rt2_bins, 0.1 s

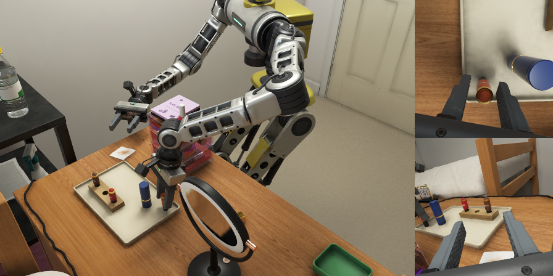R 549 111 90, 51 86 0, 86 -51 0, 51. L 480 419 45, 19 4 -98, 22 -97 0, 35. Base. Camera 576 1144 794, -23 -76 -60, -95 30 -1

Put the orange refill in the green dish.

0 128 128 128 128 128 128 138 128 128 128 128 128 129 255 128 128 128
